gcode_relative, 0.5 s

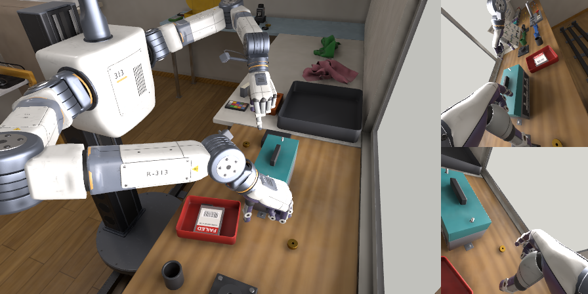R 625 -221 139, 0 0 -100, 88 47 0, 55, tips 15 -1 125, 15 94 126, 6 44 74, -10 40 66, -21 39 59. L 495 118 174, 1 0 -100, -48 88 0, 67, tips 15 9 124, 15 -102 125, 6 -44 74, -10 -40 65, -22 -39 57. Base. Camera 692 -637 659, -31 72 -62, 93 37 -3

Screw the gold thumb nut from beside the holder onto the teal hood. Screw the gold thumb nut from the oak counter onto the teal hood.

T1 G91 G1 X53.8 Y29.1 Z-51.5 A0.0 B0.0 C0.0 S54.3
T2 G91 G1 X-36.9 Y45.4 Z-81.5 A0.0 B0.2 C26.3 S67.2
T2 M100 (little) -0.4 0.1 1.6
